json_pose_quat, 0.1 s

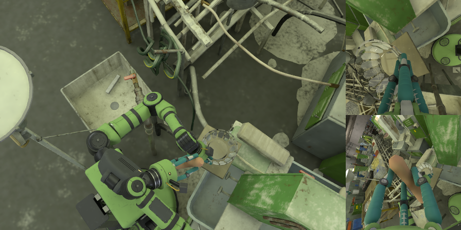R 297 -109 1662, 89 -15 -43, -28 -92 -28, 44. L 417 -118 1277, 27 -44 -86, -95 -28 -16, 11. Camera 126 -215 2808, 18 23 -96, 79 -61 1
{"right": {"position": [0.297, -0.109, 1.662], "rotation": [0.041, -0.821, 0.199, -0.534], "gripper": 0.044}, "left": {"position": [0.417, -0.118, 1.277], "rotation": [0.092, 0.758, -0.594, 0.252], "gripper": 0.011}}

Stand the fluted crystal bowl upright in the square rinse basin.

{"right": {"position": [0.295, -0.108, 1.662], "gripper": 0.035}, "left": {"position": [0.421, -0.113, 1.279], "rotation": [0.081, 0.758, -0.593, 0.260], "gripper": 0.000}}
